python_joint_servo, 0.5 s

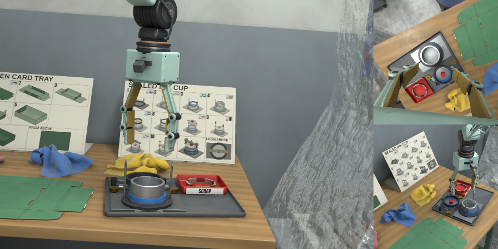R joints 38 43 90 0 47 -6, 701 -526 164, 0 0 -100, 52 85 0, 118. Torso joints 143. Camera -555 -596 451, 98 -2 -18, -1 -100 7
arm.servo_j([0.663, 0.758, 1.568, -0.006, 0.814, -0.107])
arm.gripper.move(0.118)
torso.move(0.143)

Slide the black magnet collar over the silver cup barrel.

arm.servo_j([0.605, 0.892, 1.451, -0.004, 0.798, -0.051])
